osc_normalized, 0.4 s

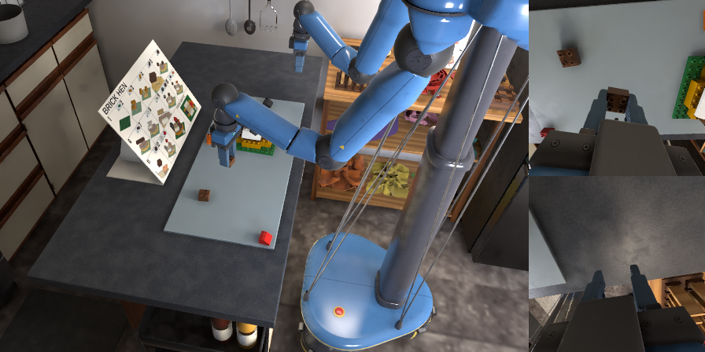R 383 -480 999, 0 -1 -100, 0 -100 1, 41. L 525 117 1011, 0 1 -100, -24 -97 -1, 30. Base. Camera 251 1058 1910, 12 -70 -71, -98 -19 2

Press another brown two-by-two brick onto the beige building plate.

[0.000, 0.000, 0.000, 0.000, 0.000, 0.000, 0.12, -0.247, -0.552, 0.039, -0.013, -0.008, 0.146, 1.00, 0.000, 0.000, 0.000]
